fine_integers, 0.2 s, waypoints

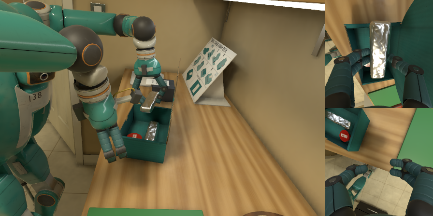R 428 -233 152, 18 25 -95, 42 -89 -16, 45, tips 0 -32 130, 12 30 131, -12 30 130. L 490 62 135, 18 -2 -98, 97 -17 18, 38, tips 0 28 145, 12 -27 147, -12 -27 146. Base. Camera 516 -632 466, 2 89 -46, 99 3 11
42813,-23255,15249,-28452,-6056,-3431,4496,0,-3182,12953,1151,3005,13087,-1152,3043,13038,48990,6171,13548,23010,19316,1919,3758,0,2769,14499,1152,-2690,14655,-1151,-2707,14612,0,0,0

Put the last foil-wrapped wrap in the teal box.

42896,-23190,15252,-28501,-5928,-3578,4586,0,-3210,13032,1151,3079,13071,-1152,3043,13071,50072,2807,7697,22825,19443,1928,2410,0,2216,14359,1151,-2198,14485,-1151,-2299,14537,11,-42,-2
